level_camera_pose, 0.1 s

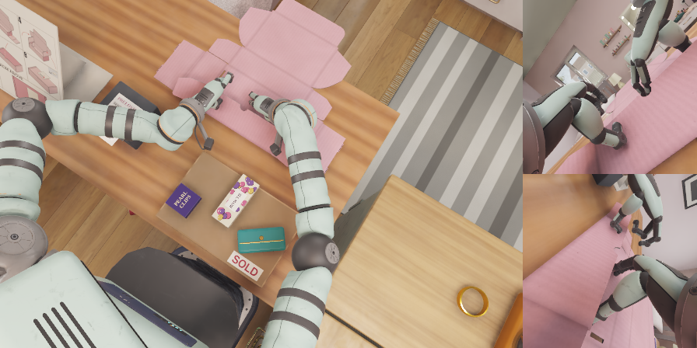R 39 963 416, 16 96 22, -77 -1 64, 81, tips 10 -6 104, 18 92 103, 4 89 105. L -68 931 460, 32 82 47, -46 57 -68, 27, tips 14 -13 90, 13 -70 91, 5 -36 62. Base. Camera 976, 2 97 25, 100 -2 0
R510741354516596522423499564081t500500500i500500500m500500500 L483733365532582547454557432027t500500500i500500500m500500500 B500500500

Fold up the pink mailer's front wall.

R510745354515597520424499564069t518507501i500502498m504493502 L482733364534583544448556435032t497504501m500500501
